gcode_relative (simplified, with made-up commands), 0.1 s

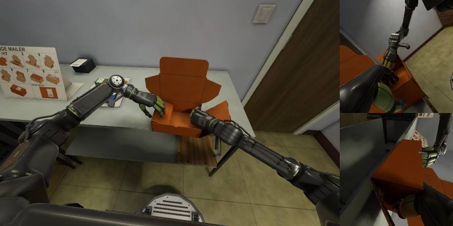R 518 -98 863, 84 -12 -53, 15 99 1, 0, tips 15 39 124, 22 51 125, 4 51 125, -13 51 121, -28 47 108. L 478 117 893, -5 -35 -93, 12 93 -36, 51, tips 15 -15 125, 21 -80 126, 4 -80 125, -13 -79 122, -28 -81 109. Base. Head 6 49. Camera 99 8 1350, 66 7 -75, 10 -99 0

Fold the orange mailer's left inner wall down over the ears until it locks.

T2 G91 G1 X-0.1 Y0.0 Z-3.2 A2.8 B-0.7 C0.0 S47.2
T2 M100 (thumb) 0.1 -4.3 0.0
T2 M100 (index) -1.0 0.4 0.0
T2 M100 (middle) 0.0 1.7 0.4
